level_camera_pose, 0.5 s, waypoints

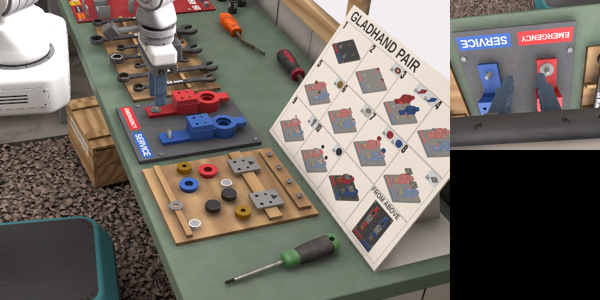R -95 696 1184, 0 100 0, -34 0 94, 30. Base. Camera 775, 3 57 82, 100 -5 0
R476674546500600500466500594030 B500500500

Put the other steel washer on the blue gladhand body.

R486673498500600500466500594030
